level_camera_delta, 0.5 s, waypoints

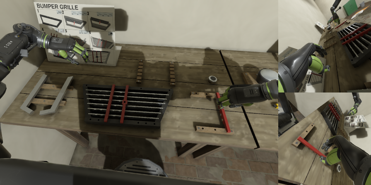R 374 486 270, 2 98 21, -100 0 10, 25, tips 15 27 124, 24 66 125, 6 67 125, -10 40 67, -22 39 60. L -281 427 485, 42 91 2, -91 42 -6, 39, tips 15 -20 124, 24 -74 125, 7 -74 125, -10 -40 66, -22 -39 59. Base. Head 6 55. Camera 545, 0 82 57, 100 0 0

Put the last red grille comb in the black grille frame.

R497531498500500499501t500500500i500500500m500500500r500500500l501500500 L500500500t500500500i500500500m500501500r500500500l500500500 B500500500
